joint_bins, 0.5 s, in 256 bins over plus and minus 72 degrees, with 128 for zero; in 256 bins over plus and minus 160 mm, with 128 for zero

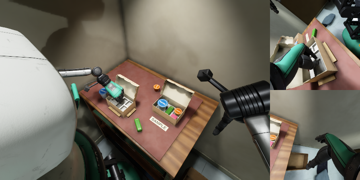R joints 84 37 -64 111 -126 96 -117, 510 -80 296, 0 0 -100, 100 0 0, 96, tips 15 -12 123, 21 106 124, 4 106 125, -13 107 122, -28 104 102. L joints 117 124 -136 120 107 -54 -87, 282 375 45, 18 0 -98, -36 93 -7, 0, tips 16 -37 125, 16 -56 126, 6 -45 63, -10 -43 56, -22 -42 51. Torso joints 287. Base. Camera 180 -144 687, 26 63 -73, 89 -45 -7

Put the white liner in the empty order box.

128 128 128 128 128 128 128 255 128 128 128 128 128 128 128 128 128 128 128 128 128 128 128 125 124 126 125 131 133 124 3 127 137 130 126 118 131 128 128 128 128 128 128 128 128 128 127 128 128 128
